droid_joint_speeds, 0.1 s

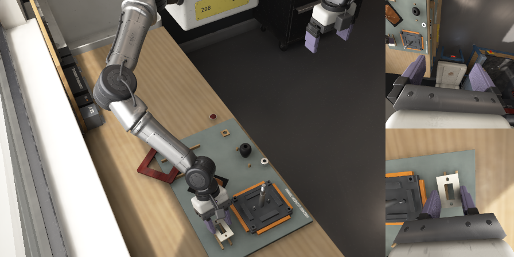R joints 79 42 -115 74 -117 33 49, 658 -332 62, 50 3 -87, 8 -100 1, 43. L joints 107 29 -88 99 107 -98 72, 497 92 444, 0 0 -100, 0 100 0, 94. Torso joints 462. Camera 1130 -570 1096, -61 24 -75, 44 90 -7

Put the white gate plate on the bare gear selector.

[0.26, 0.11, -0.01, 0.11, 1.24, -0.12, -2.03, 0.66, -0.01, 0.00, 0.00, 0.00, -0.01, 0.01, 0.00, 0.00, 0.005]
